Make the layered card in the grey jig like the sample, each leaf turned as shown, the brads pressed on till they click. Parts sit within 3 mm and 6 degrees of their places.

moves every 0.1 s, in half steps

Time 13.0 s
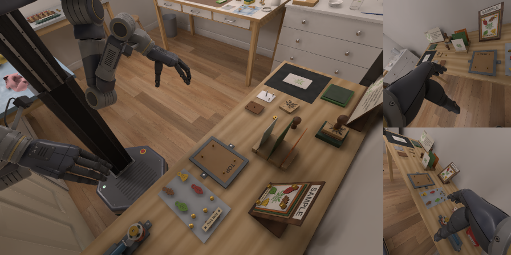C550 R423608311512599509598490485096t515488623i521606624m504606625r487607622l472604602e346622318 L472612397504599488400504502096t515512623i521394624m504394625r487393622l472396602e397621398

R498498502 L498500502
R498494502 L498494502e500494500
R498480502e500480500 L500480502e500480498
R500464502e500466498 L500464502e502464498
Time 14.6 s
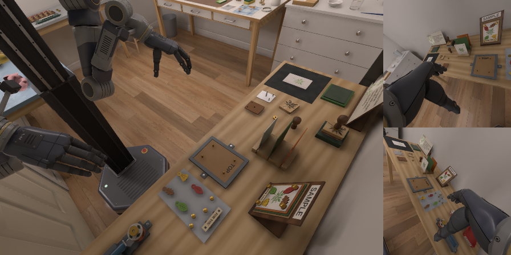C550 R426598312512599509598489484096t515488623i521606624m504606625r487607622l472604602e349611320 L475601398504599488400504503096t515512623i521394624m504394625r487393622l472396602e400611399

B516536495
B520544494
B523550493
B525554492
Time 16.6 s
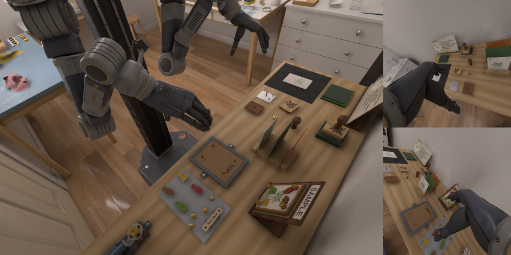C550 R490598339512599508597490478096t515488623i521606624m504606625r487607622l472604602e413611352 L545601421503599488401504509096t515512623i521394624m504394625r487393622l472396602e470611428

Lr500504501
L496498502i501500500m501500500r500524499l501512505
Li502500500m502500500r501557481l505543504
Li502500500r502558455l507562480
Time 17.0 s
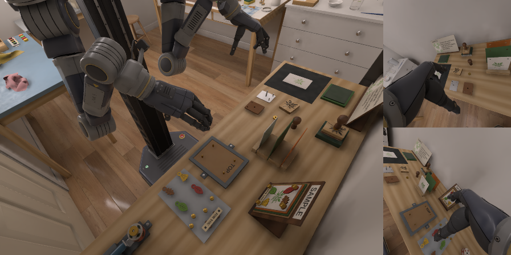C550 R490598339513599508597490478096t515488623i521606624m504606625r487607622l472604602e413611352 L545601421503599488401504509096t515512623i523395624m505394625r488440611l475428608e470611428

Lr503535451l505548456
Lr501510470l502519460
Ll500501477
Lr500500498l501500495
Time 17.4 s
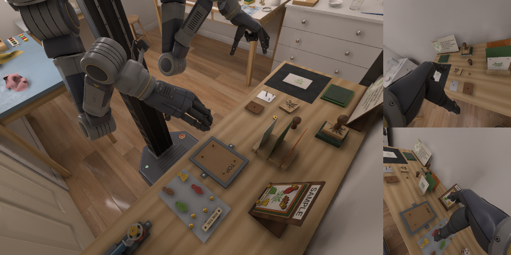C550 R490598339512599508597490478096t515488623i521606624m504606625r487607622l472604602e413611352 L545601421503599488401504509096t515512623i523394624m506394625r490461571l478461562e470611428

Lr500500498l501500498
Rr500497501 Ll501500498
Ri501500500m501500500r500476499l501488505 Lr500500498l500500498
Ri502500500m502500500r501442481l505457504 Lr500500498l500500499
Ri502500500r502441455l507438480 Ll500499499
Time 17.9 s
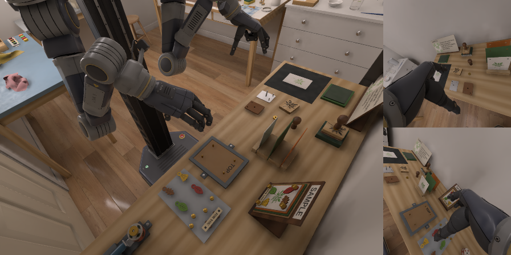C550 R490598339512599508597490478096t515488623i522605624m505606625r487574619l474585609e413611352 L545601421503599488401504509096t515512623i523394624m506394625r490461568l479462560e470611428

Rr503465451l505452456 Lr500500498
Rl502480459 Lr500499499
Rl500499478 Lr500499499
Rl500501493
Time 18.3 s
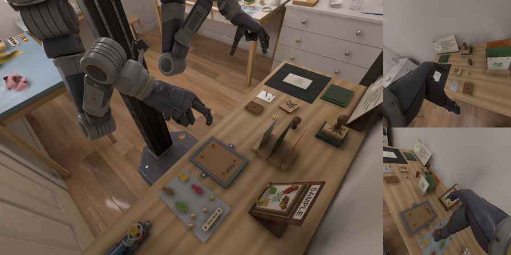C550 R490598339512599508597490478096t515488623i523606624m506606625r490540570l478538563e413611352 L545601421503599488401504509096t515512623i523394624m506394625r490460567l479461560e470611428

R500504502498502500500t500505501i500491501m500494500r500501496l501501496 L500500500498502500500t500495501i500509501m500506500
R506518500490504504500t500512501i500485501m500488500 L506502490494510498500t500488501i500515501m500512500
R512538498480508511500t500512501i501487500m500488500 L515506478488522496500t500488501i501513500m500512500
R516564496467510519500t500513500i501489500m500488500r500500499 L525512463480536493500t500487500i501511500m500512500
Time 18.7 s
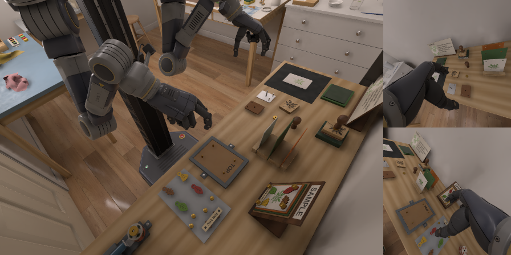C550 R491602338509600501596492475080t515499624i523591625m506595625r490540567l479539559e413612354 L546602418503599483402506518080t515501624i523409625m506405625r490460566l479461560e471611428

R516578496455508527500t500512500i500488500m500488500 L533516451472546493500t500488500i500512500m500512500
R508576502449502531500t500513500i500488500m500488500 L538518441470550495500t500488500i500512500m500512500
R500570504449496535500t500512500i500488500m501488500 L546518435468552497500t500488500i500512500m500512500
R494562506449492537500t500511500i500488500m501488500 L550520425468554501500t500489500i500512500m500512500e565476454
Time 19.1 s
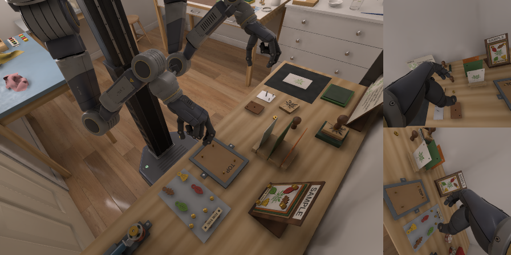C550 R492619336485593465596506474050t515514624i524577625m506580625r490540566l479539559e413615360 L555606404495593462415516550050t515487624i524423625m506420625r490460566l479461560e478611426

R490552506451486535500t500510500i500488500m500488500e494504510 L554522418468550505500t500490500i500512500m500512500e578466446
R488544506451482535500t500509500i500495500m500488500e492504508 L558522414472542515500t500491500i500505500m500512500
R486538508453478535500t500509500i500496500m500495500e492504510 L560520412479534525500t500491500i500504500m500505500
R488532512453476535500t500503500m500496500 L560520412485524534500t500497500m500504500
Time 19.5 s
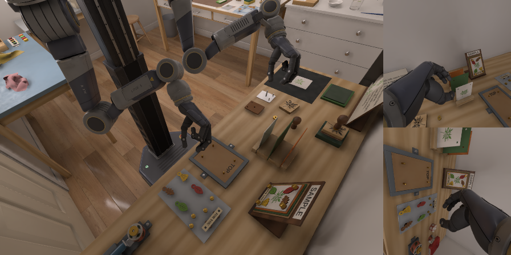C550 R490628336469567432595525481026t515526625i524566626m507566625r490540566l479539559e411616363 L566611384470581450433519572026t515475625i524434625m506434625r490460566l479461560e496602415

R488528512455476533500t500504500 L556524412489510542500t500496500
R490524510457474531500t500505499i499496499m500495499r500500499 L554528414493494548500t500495499i499503499m500504499r500500499
R490520510463476529500t500501500i500499500m500499500 L546538427497486546500t500499500i500501500m501501500
R492512508475482521500t500501500 L525562457499488528500t500499500
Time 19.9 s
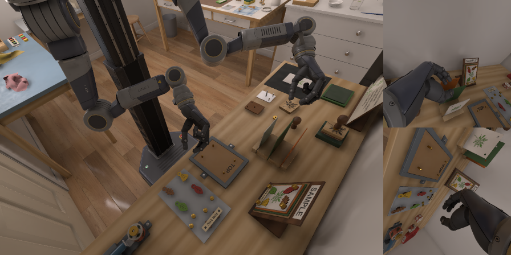C550 R488633338472533410589543488018t515530624i523563625m506563625r490540566l479539559e407617367 L577617366444563445430500571019t515470624i523437625m506437625r490460566l479461560e512591411

R494508504484488512500t500499500e492500500 L508576484500494510500m500499500
R494504502492496506500i500501500 L500566496
L498540500500498500500
L496518500
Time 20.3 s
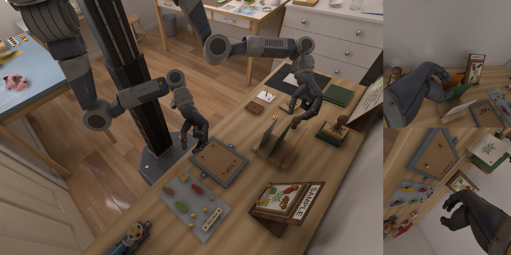C550 R488633338474524406587548488020t515529624i524564625m506564625r490540566l479539559e406617367 L578630364443559444428496569020t515470624i524436625m506436625r490460566l479461560e514593414

L496504500
R498498500
hold
hold
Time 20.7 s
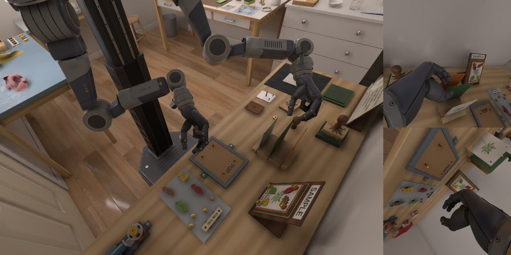C550 R488633338474524407587548488020t515529624i524564625m506564625r490540566l479539559e407617367 L578631364443560444428496569020t515470624i524436625m506436625r490460566l479461560e513593414

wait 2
R496500500
R494500500 L496496502
R494498500
hold
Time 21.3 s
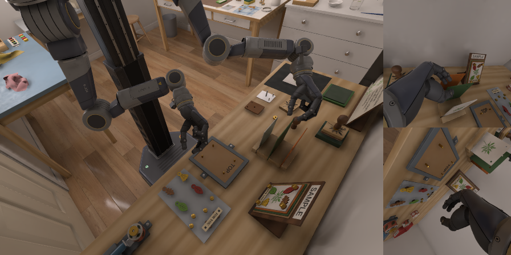C550 R487633338474524407587548488020t515529624i524564625m506564625r490540566l479539559e406617368 L578631364443560444428496569020t515470624i524436625m506436625r490460566l479461560e513594414

hold
L494510494502498500500t500499500m500501500
L490520488
L486522484
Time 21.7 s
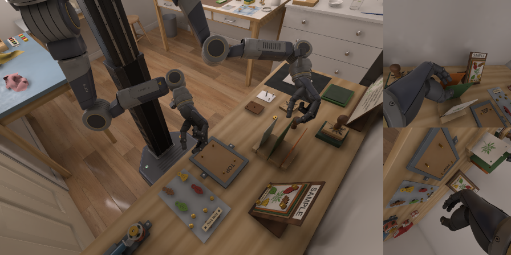C550 R487633338474525407587548488020t515529624i524564625m506564625r490540566l479539559e406617368 L577633362443560444427496569018t515470624i524436625m506437625r490460566l479461560e512594414

L482520485
L482518485e488500492
L486514488
L492506494
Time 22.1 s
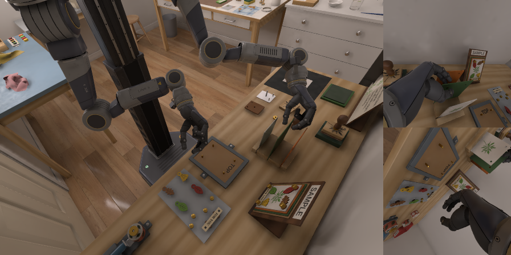C550 R487633338474525407587548488020t515529624i524564625m506564625r490540566l479539559e406617368 L574637359443560444427496569018t515470624i524436625m506437625r490460566l479461560e510595413

L494502498
hold
Lt500496500i500505500m500504500
Lt500495500
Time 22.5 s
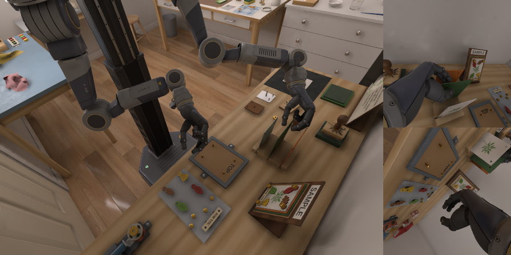C550 R487633338474525407587548488020t515529624i524564625m506564625r490540566l479539559e406617368 L573638359443560444427496569016t515469624i524437626m506438625r490460566l479461560e509595413

Li500506500m500505500
Lt500496500i500506500m500505500
Lt500496500i500506500m500505500
Lt500496500i500506500m500505500
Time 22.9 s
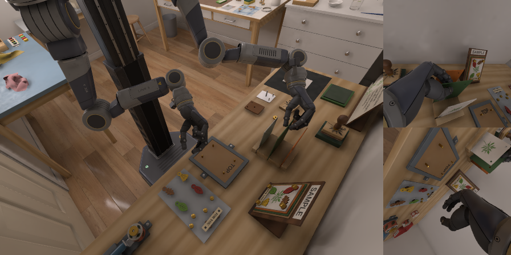C550 R487633338474525407587548488020t515529624i524564625m506564625r490540566l479539559e406617368 L573638359443560444427496569003t515463624i524445626m506444625r490460566l479461560e509595413

Lt500496500i500505500m500505500
Lt500499500i499502499m501500500
Lt501490496i498506497m500503497r500500499l500500499
Lt502480491i497509495m499507495r500500497l500500497
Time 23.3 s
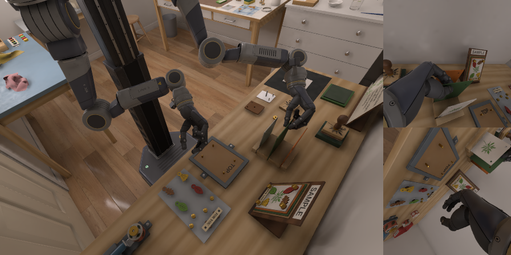C550 R487633338474525407587548488020t515529624i524564625m506564625r490540566l479539559e406617368 L573638359443560444427496569000t515462625i524448626m507447625r490460566l479461559e509595413

Lt503475488i497512494m499510494
Lt503476489r500500497l501499497
Lt503477490i497513495r500500497
Ll501499498
Lr500500497l500500498
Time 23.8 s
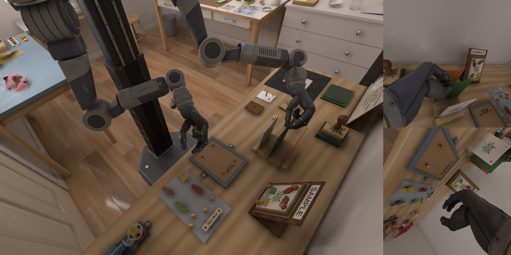C550 R487633338474525407587548488020t515529624i524564625m506564625r490540566l479539559e406617368 L573638359443560444427496569000t516460624i525448626m507448624r490460561l479459555e509595413

hold
Re491506530 Lm498509496r500499497l500500498
Re486508554
Re487506552
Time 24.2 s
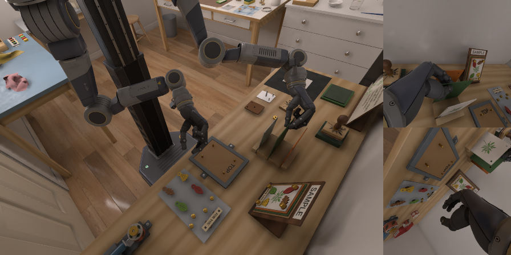C550 R487633338474525407587548488020t515529624i524564625m506564625r490540566l479539559e405618374 L573638359443560444427496569000t516460624i525448625m506448624r490459558l479460552e509595413

Re493504538 Lr500499499l500499498
hold
Re496502516
R498500500 Lr499499499
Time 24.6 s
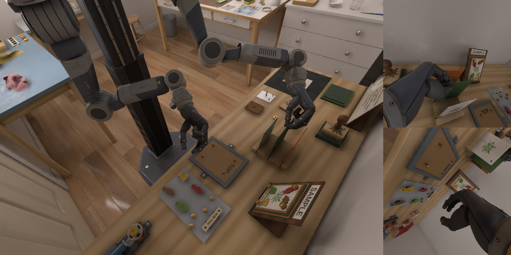C550 R487633338474525407587548489020t515529624i524564625m506564625r490540566l479539559e404619380 L574638359443560444427496569000t516460624i525448625m506448624r490458557l478459551e509595413

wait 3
Re496500512
Re496500514
Re496500514
R496500500e496500516
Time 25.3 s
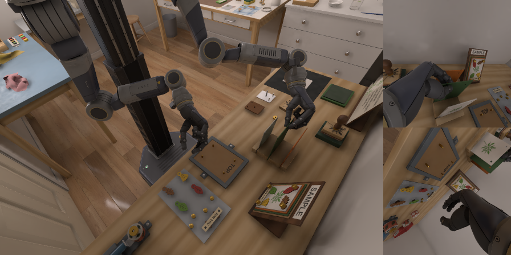C550 R487633338474525407587548488020t515529624i524564625m506564625r490540566l479539559e404619381 L573638359443560444427496569000t516460624i525448625m506448624r490458556l478459551e509595413

R496500502496496502500 L496490502500500498500
R498506506490492506500 L494476504498500496500
R498510508482486513500 L492460506496500496500
R500512512475478519500 L492448504496500496500
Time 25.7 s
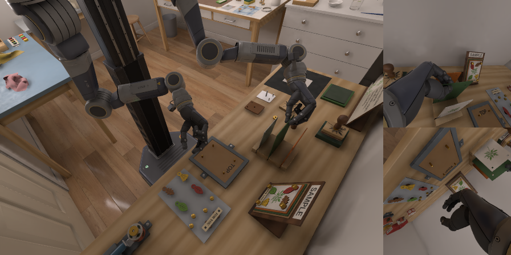C550 R488634339480514403584553491020t515529624i524564625m506564625r490540566l479539559e402619384 L573632360445561442427499568000t515460624i525448626m506448624r490458556l478459551e507595412

R501518518467472523500 L494432502
R501518520463468525500 L496414502
R501518522461466527500e466496511 L498402502t502477490i495513494r500499500
R501516522461466527500 L496398498
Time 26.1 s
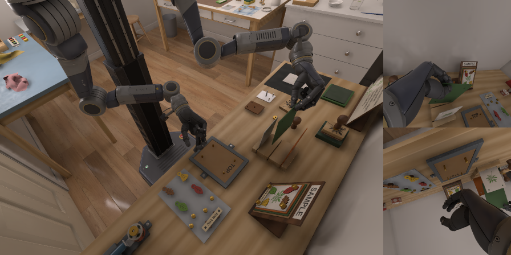C550 R489637343505484401574567493020t515529624i524564625m506564625r490540566l479539559e395618387 L572613360446561442427500568000t514459624i523448626m506448625r490457556l478459551e506592408

R501516522461466527500 L486410494504498508500e505466472
R499516522461466525500 L470430487513496518500
R499514524463464525500 L453458479519494527500
R497514526463464525500 L445488476523492533500
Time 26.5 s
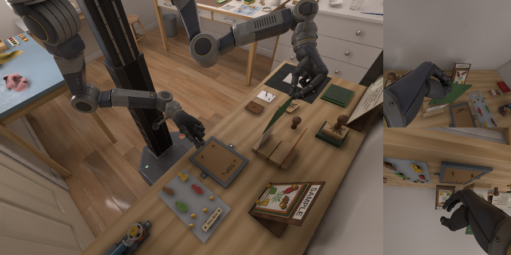C550 R491640349536461415561578489020t515529624i524564625m506564625r490540566l479539559e387616390 L565600356439558446426481564000t514459624i521448626m506448625r490457556l478459551e504587403

R497516528461466523500 L441510476525490535500
R497518528461466523500 L439522478525490535500
R497518526463464523500 L437532480525492535500
R497516526465466521500 L437538482525492535500
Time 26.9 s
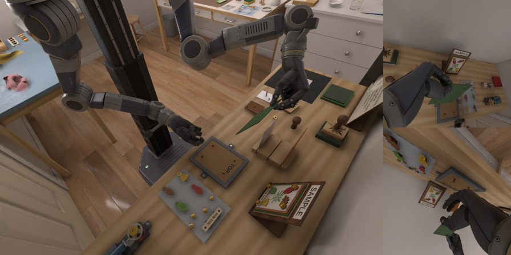C550 R492644356564449442550584480020t515529624i524564625m506564625r490540566l479539559e379613390 L551605352428550452431449552000t514459624i521448626m506448625r490457556l478459551e497587400

R497512522470472517500 L438544484525490535500
R498508516480480513500 L436548486525490535500
R498504510488490506500 L434550488523492533500
R500500504494496502500 L436550492523492531500e470504497
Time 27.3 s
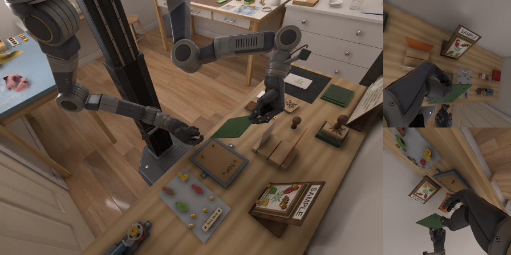C550 R492645360574448458546585475020t515529624i524564625m506564625r490540566l479539559e376612389 L536616349419538455445425535000t514459624i521448626m506448625r490457556l478459551e489589400

L446544496519492527500
L460530497513496520500
L476518501508498512500
hold
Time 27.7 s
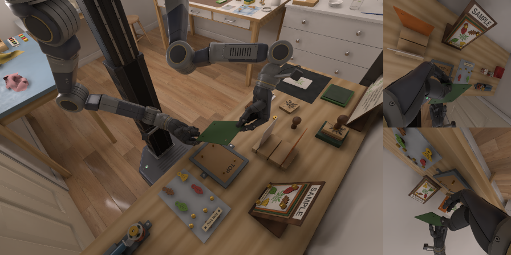C550 R492645359575448459546585475020t515529624i524564625m506564625r490540566l479539559e376612389 L528622348416532455454415526000t514459624i521448625m506448625r490457556l478459551e485590400

L498500502
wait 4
R500498504
hold
hold
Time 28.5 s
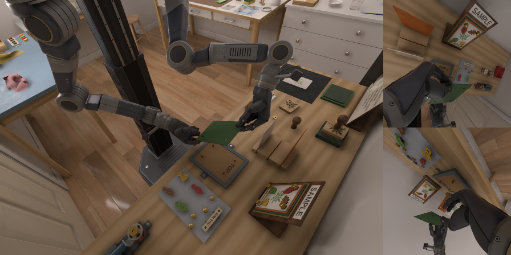C550 R492645360575448459546585475020t515529624i524564625m506564625r490540566l479539559e376612389 L529622348416532456454415526000t514459624i521448625m506448625r490457556l478459551e485590400

Lt502478490
hold
R500498502t500502500i500498500m500499500
R508494510500510500500t500505499i500497499m500497499
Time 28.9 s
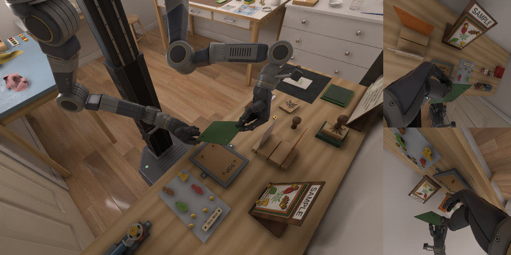C550 R493645360574448458546585474018t515530624i524563625m506563625r490540566l479539559e376612389 L529622348416532456454415526000t514459623i521448625m506448625r490457556l478459551e485590400

R519490517498520500500t500501500i500499500m500499500
R527486517498524500500
R530482513500522500500
R528480501500514502500
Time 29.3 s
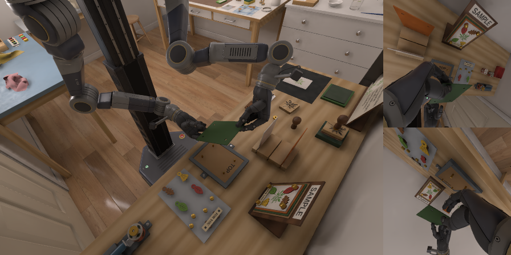C550 R499642362566448447541585467017t515531624i524563625m506563625r490540566l479539559e385616389 L529622348416532456454415526000t514459623i521448625m506447625r490457556l478459551e485590400

R522484489
R510488492
R502494498
hold
Rt500502500i500497500m500496500
